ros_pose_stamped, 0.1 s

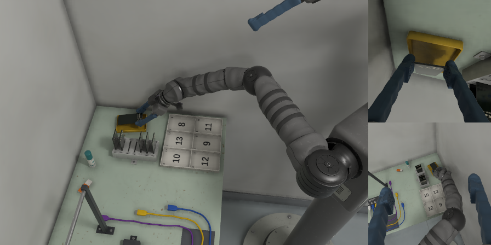R 382 217 721, 62 41 -67, 57 -82 3, 124. L 748 423 51, 42 51 -75, -81 58 -7, 49. Camera -121 816 1246, 49 -35 -80, -59 -81 0
right_pose: {position: {x: 0.3816, y: 0.2173, z: 0.7209}, orientation: {x: -0.870, y: -0.280, z: -0.391, w: 0.111}}
right_gripper: {position: 0.1240}
left_pose: {position: {x: 0.7485, y: 0.4230, z: 0.0505}, orientation: {x: -0.439, y: 0.825, z: 0.135, w: 0.329}}
left_gripper: {position: 0.0494}

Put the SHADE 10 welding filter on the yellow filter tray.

left_pose: {position: {x: 0.7478, y: 0.4222, z: 0.0486}, orientation: {x: -0.437, y: 0.826, z: 0.134, w: 0.329}}
left_gripper: {position: 0.0406}
